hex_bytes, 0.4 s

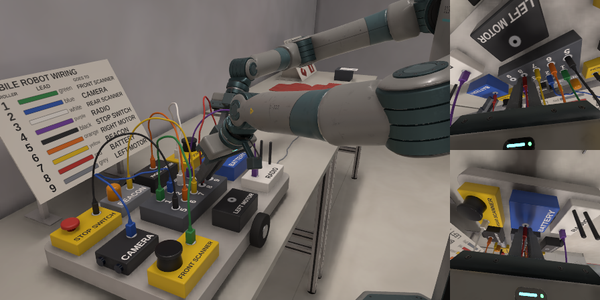R -16 407 978, -28 78 -57, 89 0 -45, 12. L -53 410 812, -41 79 47, -76 0 -66, 12. Base. Camera 542, 0 39 92, 100 0 0

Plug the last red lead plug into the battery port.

8227FE81B800800800FF781B7FD81C800800800FF5800800800
